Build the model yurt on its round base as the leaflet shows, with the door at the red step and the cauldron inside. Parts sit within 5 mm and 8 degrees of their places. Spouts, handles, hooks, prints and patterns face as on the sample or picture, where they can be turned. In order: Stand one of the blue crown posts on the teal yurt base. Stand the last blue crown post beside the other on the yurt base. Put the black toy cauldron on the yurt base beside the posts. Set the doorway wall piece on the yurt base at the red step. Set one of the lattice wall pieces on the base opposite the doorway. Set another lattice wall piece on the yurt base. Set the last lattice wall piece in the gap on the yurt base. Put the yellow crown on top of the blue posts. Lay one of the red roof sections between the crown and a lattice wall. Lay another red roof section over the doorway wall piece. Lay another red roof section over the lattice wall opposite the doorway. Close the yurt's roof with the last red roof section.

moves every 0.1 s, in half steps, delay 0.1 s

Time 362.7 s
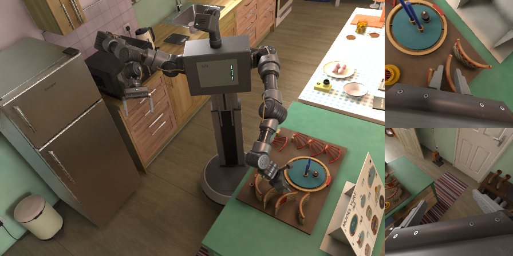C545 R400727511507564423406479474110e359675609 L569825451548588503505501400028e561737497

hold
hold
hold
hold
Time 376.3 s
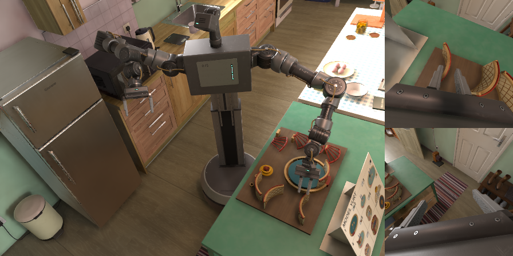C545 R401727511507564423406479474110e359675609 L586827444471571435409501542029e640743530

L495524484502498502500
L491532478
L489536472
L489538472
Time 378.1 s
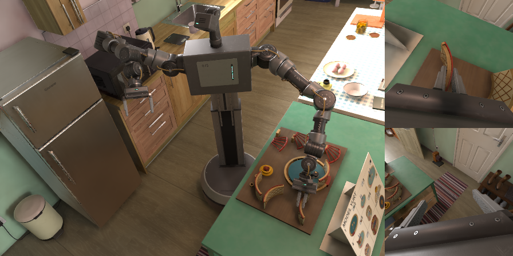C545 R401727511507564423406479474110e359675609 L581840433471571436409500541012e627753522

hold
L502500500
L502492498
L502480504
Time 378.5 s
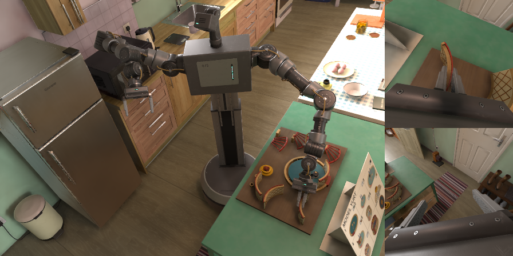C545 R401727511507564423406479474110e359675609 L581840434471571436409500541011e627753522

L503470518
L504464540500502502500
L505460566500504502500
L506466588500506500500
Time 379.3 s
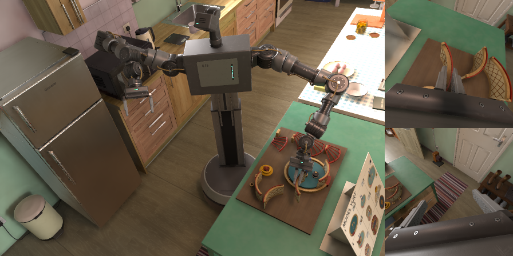C545 R401727511507564423406479474110e359675609 L581827460468571437411500545011e645744537

L502502612500506500500
L504510612502506502500
L504522612502506502500
L504530602500506500500
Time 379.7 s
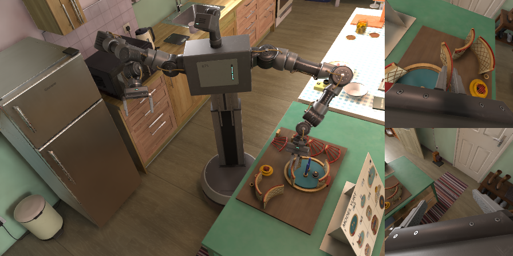C545 R401727511507564423406479474110e359675609 L581827483466571438413500548011e653741550

L503534584500504500500
L502530560
L501524532500502502500
L503516514
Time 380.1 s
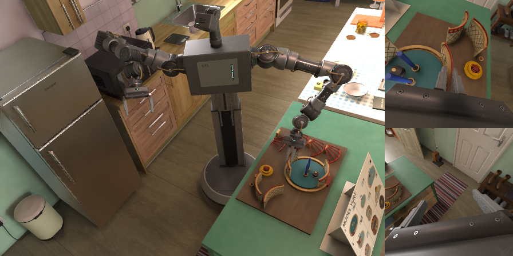C545 R401727511507564423406479474110e359675609 L582832499464571439414500551011e657743558

L502510504
hold
hold
hold
hold
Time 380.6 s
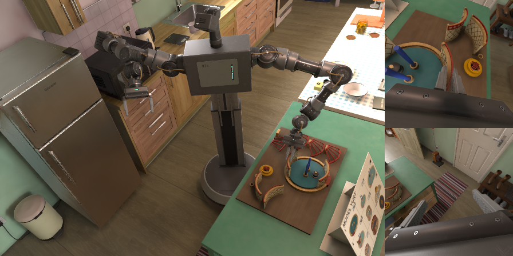C545 R401727511507564423406479474110e359675609 L582833501463571439414499551011e657744559

L502506498
L502510500500502498500
L504514500
L504516500
L504516498
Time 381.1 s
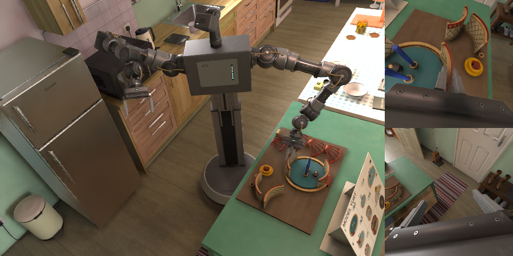C545 R401727511507564423406479474110e359675609 L582835501464571440414500552011e656745558

L504514498
L502514498e489508480
L502516500
hold
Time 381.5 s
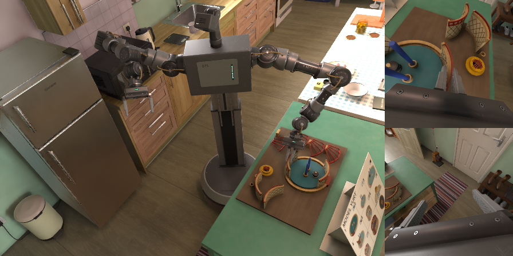C545 R401727511507564423406479474110e359675609 L582837501464571440415500552011e656746557

L504510500
hold
hold
hold
L504504498
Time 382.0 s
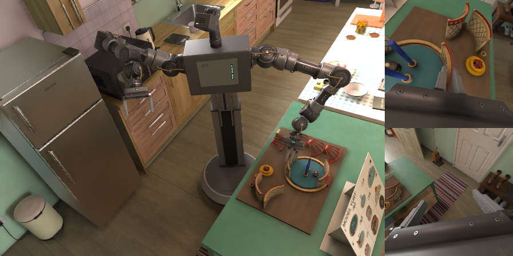C545 R401727511507564423406479474110e359675609 L582837501464571440414500552011e655746557

hold
hold
hold
L502504500500500500517
hold
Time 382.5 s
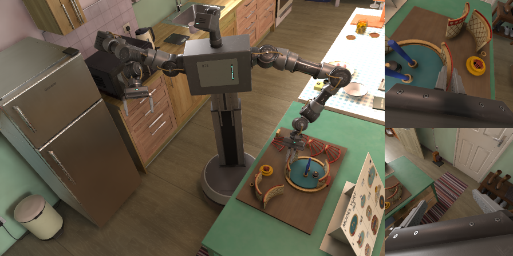C545 R401727511507564423406479474110e359675609 L582837501464571440414500552011e655746557

hold
hold
hold
L504500502
L506496506
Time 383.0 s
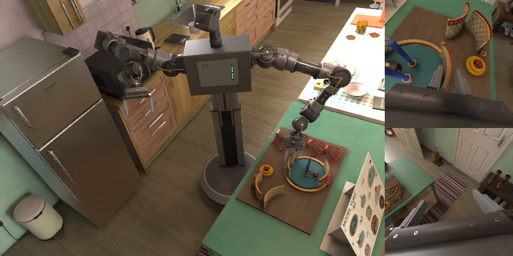C545 R401727511507564423406479474110e359675609 L582838501464571440414500552028e655746557

L510488512
L515478517
L515472521
L517472521
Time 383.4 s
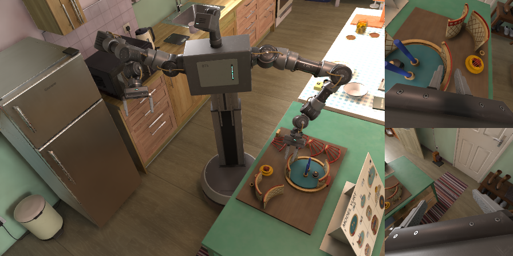C545 R401727511507564423406479474110e359675609 L583834503464571440414500552028e657744560

L513478518
L508486510
L498492500500500500500
L488494492500498500500
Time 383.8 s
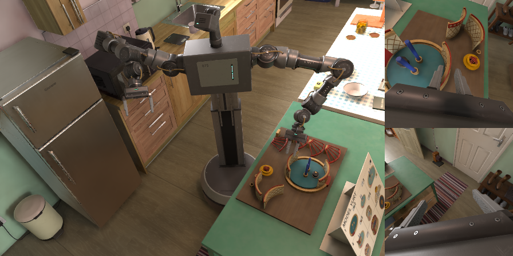C545 R401727511507564423406479474110e359675609 L586829507464571440414500552028e660739565

L467494481502496498500
L445492470504494498500
L426494461506492498500
L414498455508490498500e439534386
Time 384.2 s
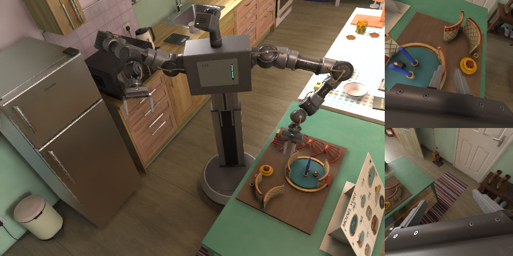C545 R401727511507564423406479474110e359675609 L579827504466572440413501550028e658742560

L408500452508488498500
L406502452508488496500
L408506456508488496500
L410506456508488496500
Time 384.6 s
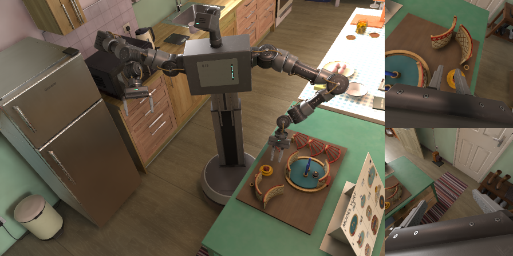C545 R401727511507564423406479474110e359675609 L560826495472576441410500543028e645747539

L418506457508490498500e352476360
L428504461506490498500
L449506472504492498500
L469504481504494498500
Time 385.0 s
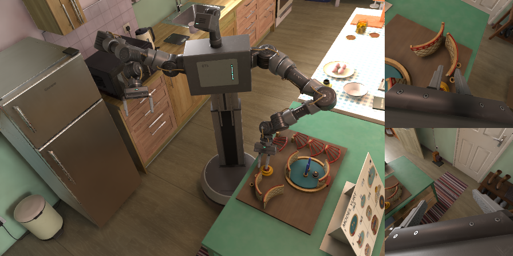C545 R401727511507564423406479474110e359675609 L542826486478579443407500536028e622744515

L490506490
L500508496
L504510500
hold
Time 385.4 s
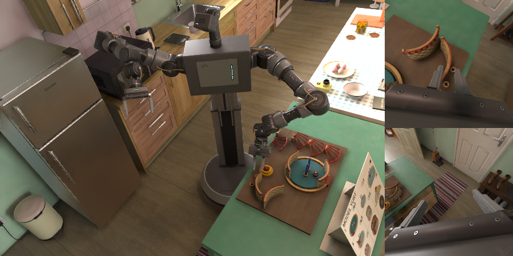C545 R401727511507564423406479474110e359675609 L537825483480580443406501534028e614743509

hold
hold
hold
L504512496
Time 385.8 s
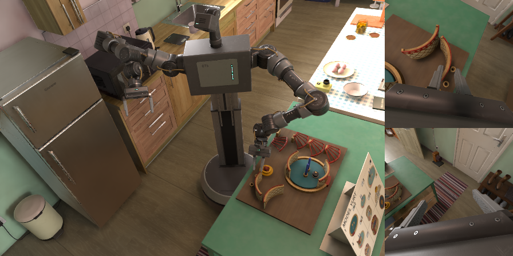C545 R401727511507564423406479474110e359675609 L537826483480580443406501534028e614743509

L502518492
L499526486
L497534480500500502500
L495540476
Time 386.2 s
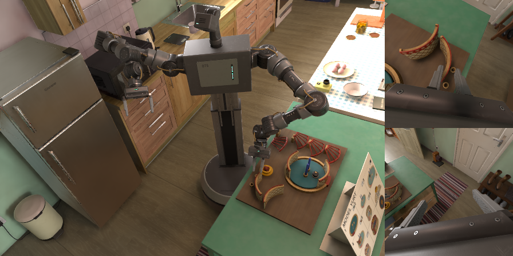C545 R401727511507564423406479474110e359675609 L536828482480580443406501534028e613745509

L493542476500502502500
L493538478
L495536480
L497532484
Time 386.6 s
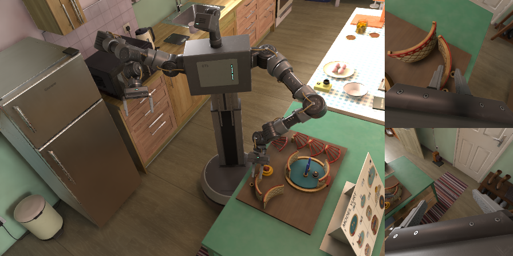C545 R401727511507564423406479474110e359675609 L535835478479580444406500534028e612749510

L499526486
L502520490
L502514494
hold
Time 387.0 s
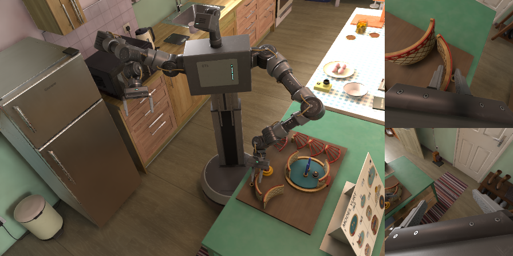C545 R401727511507564423406479474110e359675609 L534840475479580444406500534028e610752510

L502506500
L502504500500500500472
hold
hold
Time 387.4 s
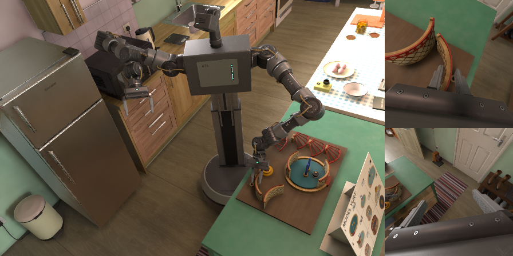C545 R401727511507564423406479474110e359675609 L533840474479580443406500534028e610752510

hold
hold
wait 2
L504496500
L504486500
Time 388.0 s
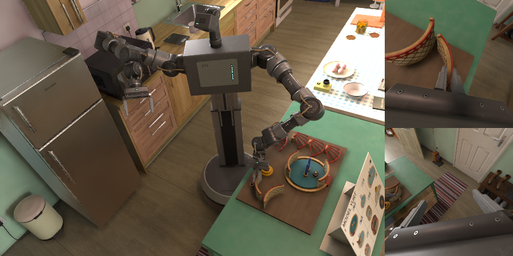C545 R401727511507564423406479474110e359675609 L533840474479580443406500534011e610752510

L504466498e479474483
L506446498500498500500e479458477
L508428498500496500500
L514420497500494500500
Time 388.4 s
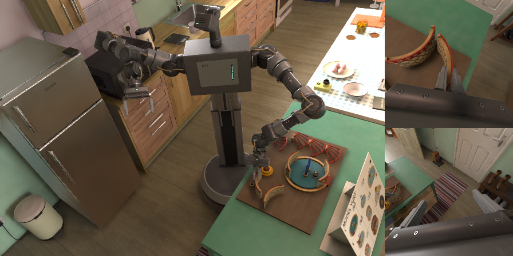C545 R401727511507564423406479474110e359675609 L534833474479580443406500534011e611747509

L524426493500488500500
L534442489502480500500
L545464486502472500500
L553486484500468498500
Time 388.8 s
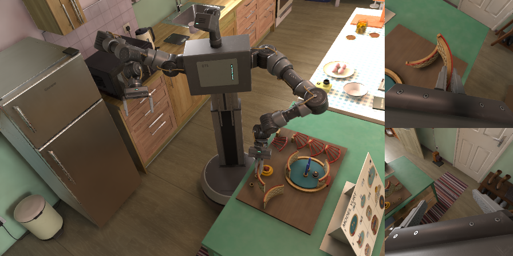C545 R401727511507564423406479474110e359675609 L537817474483580442404499526011e611737507

L559498482500464498500
L561504482500462500500e453478476
L563504483500462500500e451468474
L563504485502462500500e445460476
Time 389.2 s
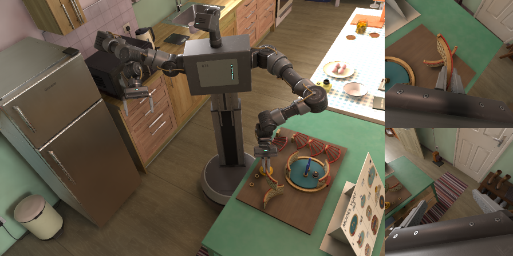C545 R401727511507564423406479474110e359675609 L548814471498580440400499502011e609733505

L561504486502462500500e445458474
L561506486500462500500e443460476
L560508488500462500500e443464476
L561508486502462500500e449468480
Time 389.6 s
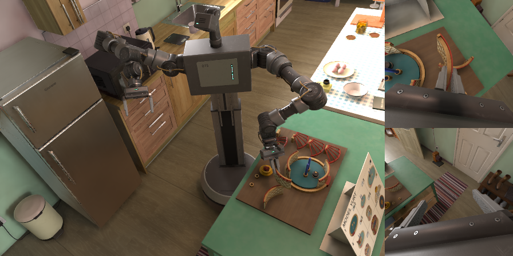C545 R401727511507564423406479474110e359675609 L560815468514580441403499476011e605726503

L561516486502462500500e457486482
L560528488500464500500
L560540490500464500500
L560550490500464500500
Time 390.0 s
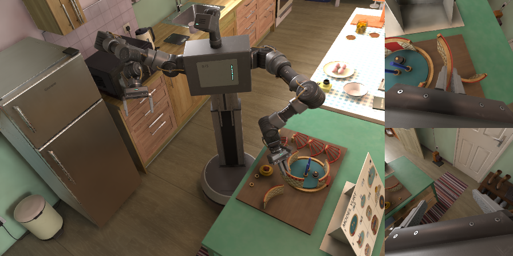C545 R401727511507564423406479474110e359675609 L572817466529580447413499451011e602723502

L556554490500464500500
L552554492500466500500
L544546498502474500500
L534540507502484500500
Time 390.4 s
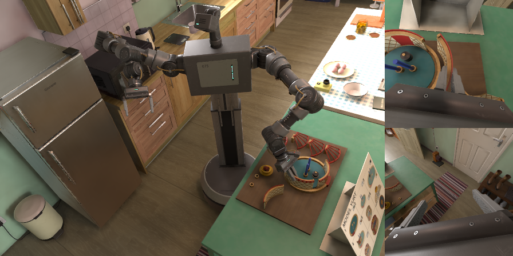C545 R401727511507564423406479474110e359675609 L583827464541580456428499430011e602731502

L525530513500492500500
L519524515
L512516512
L508512508
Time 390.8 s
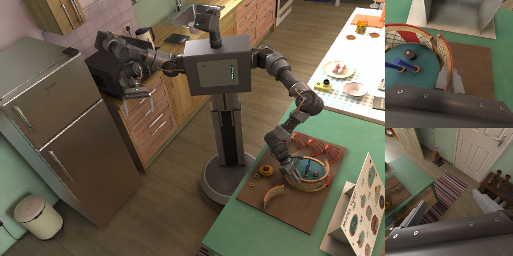C545 R401727511507564423406479474110e359675609 L588833466545580460434500425011e603735503

hold
hold
L502504500
hold
hold
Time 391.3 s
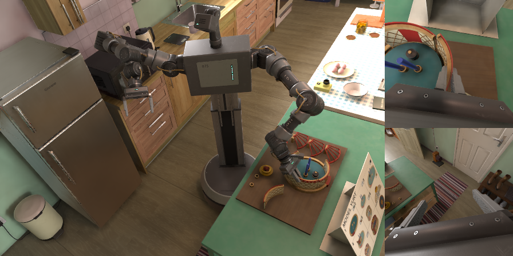C545 R401727511507564423406479474110e359675609 L589834468545580460434500425011e604736503

L504504498
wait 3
L504506500
L506508504498498500500
L508510504
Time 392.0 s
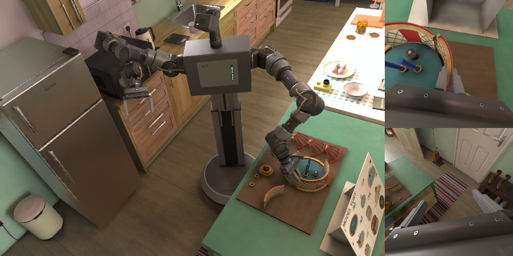C545 R401727511507564423406479474110e359675609 L589834468545580460434500425011e604736503

L506512504
L506514502500500502500
L504516500
L504516498
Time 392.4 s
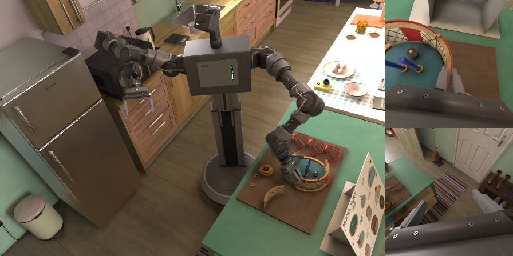C545 R401727511507564423406479474110e359675609 L590836469545580460434499424011e604738504

L502516500
L502514500
hold
hold
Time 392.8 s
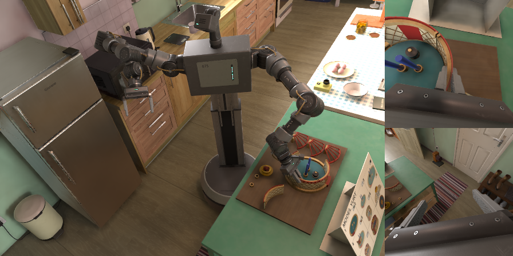C545 R401727511507564423406479474110e359675609 L590838469545580460434499425011e604739504

hold
L502506498
L502504498500500500518
hold
hold
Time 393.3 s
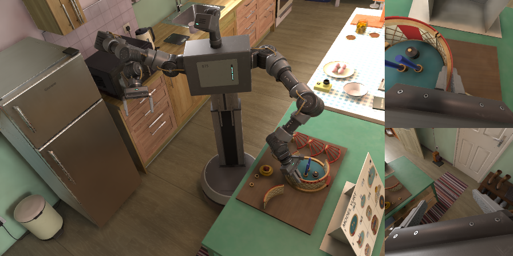C545 R401727511507564423406479474110e359675609 L590838469545580460434499424011e604739504

hold
hold
hold
L502502500
L500498502
